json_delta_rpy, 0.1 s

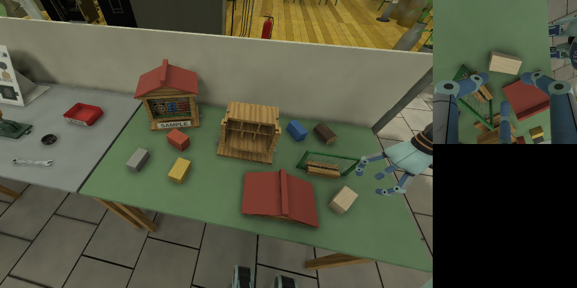R 391 -205 156, -14 18 -97, -58 78 22, 59, tips 0 -38 147, 32 19 147, -33 19 147. Base. Camera 49 224 656, 61 12 -79, 19 -98 0

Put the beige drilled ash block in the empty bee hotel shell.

{"arm": {"position": {"x": 0.2, "y": 0.1, "z": -9.2}}}
